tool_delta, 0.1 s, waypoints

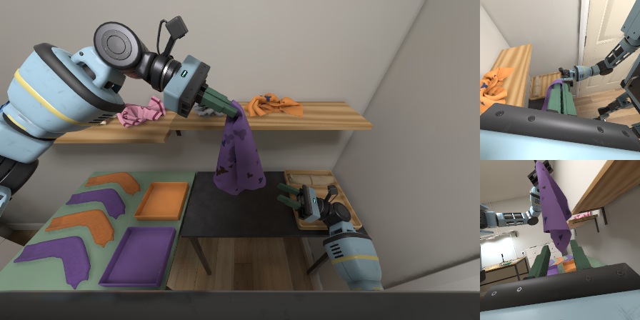R 138 433 322, -91 -37 18, 19 2 98, 40. L -18 149 328, 88 47 -6, -24 33 -91, 2. Base. Head 0 42. Camera 680, 0 67 74, 100 0 0

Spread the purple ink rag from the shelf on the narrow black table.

R500501500500500500496 L500500500500500500501 B500500500 E500498
